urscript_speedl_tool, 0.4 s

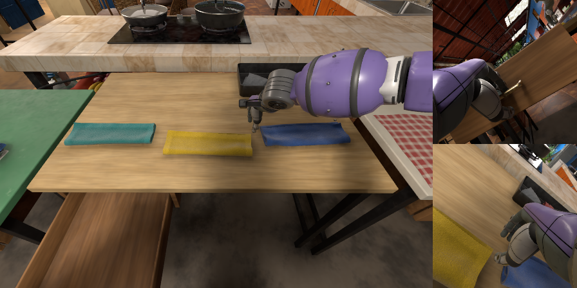R 123 432 469, 0 100 0, -4 0 100, 32, tips 15 23 125, 21 71 125, 4 70 125, -12 71 122. L -304 606 -78, 0 68 73, 0 73 -68, 26, tips 15 -27 124, 21 -67 125, 3 -67 125, -13 -68 122. Base. Head 0 49. Camera 1306, 0 75 66, 100 0 0

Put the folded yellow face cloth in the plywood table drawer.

speedl(in_tool([0.000, 0.000, 0.000, 0.00, 0.00, 0.00]), a=5) # right
rq_move(168) # right
set_thumb([0.000, 0.000, 0.000]) # right
set_index([0.000, 0.000, 0.000]) # right
set_middle([0.000, 0.000, 0.000]) # right
set_ring([0.000, 0.000, 0.000]) # right
speedl(in_tool([0.000, -0.002, -0.014, 0.00, 0.00, 0.00]), a=5) # left
rq_move(186) # left
set_thumb([0.000, 0.000, 0.000]) # left
set_index([0.000, 0.000, 0.000]) # left
set_middle([0.000, 0.000, 0.000]) # left
set_ring([0.000, 0.000, 0.000]) # left
set_base([0.000, 0.000, 0.000])
set_head([0.00, 0.00])
